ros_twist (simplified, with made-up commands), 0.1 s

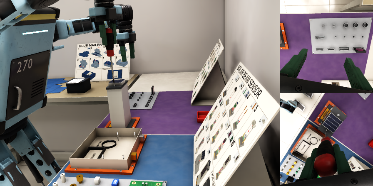R 418 22 351, 0 -1 -100, 65 76 0, 29. L 408 323 243, 1 1 -100, 25 97 1, 76. Base. Camera 723 -927 428, -21 94 -28, 98 19 -9

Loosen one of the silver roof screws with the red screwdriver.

right_twist: {linear: {x: -0.003, y: -0.004, z: -0.007}, angular: {x: -0.03, y: -0.03, z: -1.97}}
right_gripper: {position: 0.000}
left_twist: {linear: {x: 0.000, y: 0.000, z: 0.000}, angular: {x: 0.00, y: 0.00, z: 0.00}}
left_gripper: {position: 0.076}
cmd_vel: {linear: {x: 0.000, y: 0.000}, angular: {z: 0.00}}
